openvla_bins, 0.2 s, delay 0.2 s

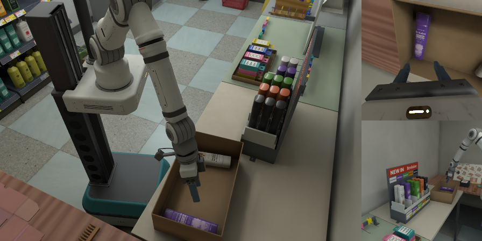R 50 223 876, 23 88 41, 9 -43 90, 63. Base. Camera 937, -1 -71 -71

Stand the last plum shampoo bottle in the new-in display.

123 138 128 135 137 142 147 128 128 128
